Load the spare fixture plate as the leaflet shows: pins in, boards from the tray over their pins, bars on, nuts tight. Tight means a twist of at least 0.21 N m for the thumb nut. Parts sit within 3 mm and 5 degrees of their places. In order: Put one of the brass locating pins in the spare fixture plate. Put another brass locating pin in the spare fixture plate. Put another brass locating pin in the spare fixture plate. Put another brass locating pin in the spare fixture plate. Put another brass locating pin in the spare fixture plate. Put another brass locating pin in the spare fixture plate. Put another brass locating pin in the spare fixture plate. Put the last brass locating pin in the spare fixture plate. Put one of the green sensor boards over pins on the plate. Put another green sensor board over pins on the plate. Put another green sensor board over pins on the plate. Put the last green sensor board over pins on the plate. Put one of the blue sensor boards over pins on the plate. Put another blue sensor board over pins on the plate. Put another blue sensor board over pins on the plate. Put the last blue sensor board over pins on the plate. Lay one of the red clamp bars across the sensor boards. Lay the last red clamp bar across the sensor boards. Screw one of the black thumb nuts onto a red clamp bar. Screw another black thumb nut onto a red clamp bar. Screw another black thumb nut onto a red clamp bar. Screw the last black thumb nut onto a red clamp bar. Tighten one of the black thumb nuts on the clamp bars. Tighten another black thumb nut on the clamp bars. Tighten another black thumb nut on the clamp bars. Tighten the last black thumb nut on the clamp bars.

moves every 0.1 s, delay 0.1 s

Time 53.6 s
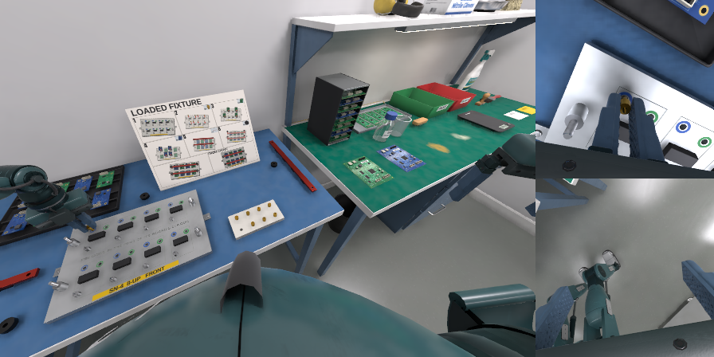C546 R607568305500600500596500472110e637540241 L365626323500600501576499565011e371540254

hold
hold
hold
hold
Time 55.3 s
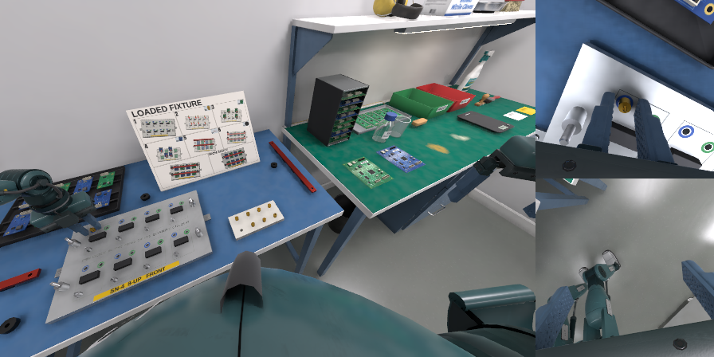C546 R607569305500600500596500472110e637540241 L365628323500600501576500565022e371542254

L539485503500502500500
L553489506500502500500
L560492506499502500500
Re501500500 L563494506499503500500e507495520
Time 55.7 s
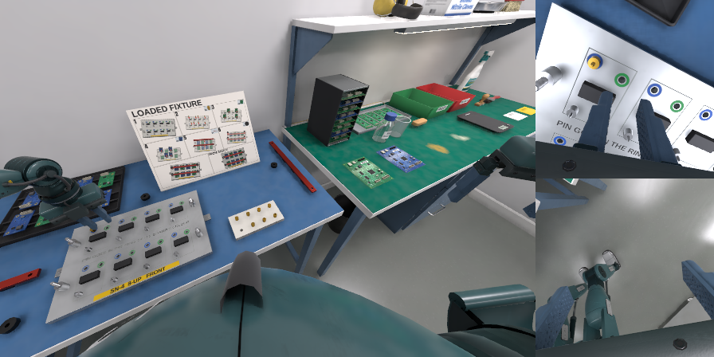C546 R607569305500600500596500472110e637540241 L380621325500600501577499564026e371540254

L562495506500503500500e509495524
L562496506500503500500e511496527
L562498505499503499500e515498532
L562499506500503499500e518498534
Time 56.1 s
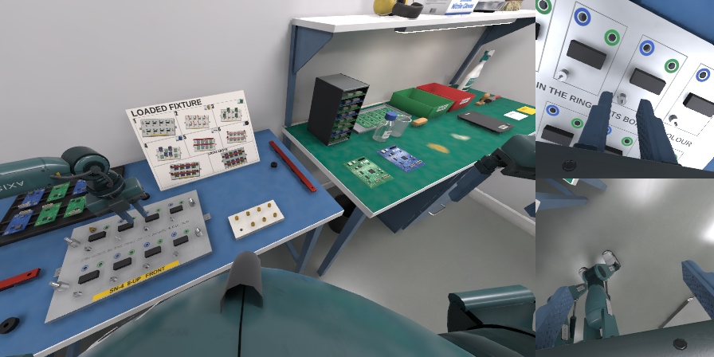C546 R607568305500600500596500472110e637540241 L408618327499600501580500560026e374537265

L563499506500503500500e523500538
Re500501500 L562499506500502500500e527500538
L563501505500502499500e531501538
L562502506500503499500
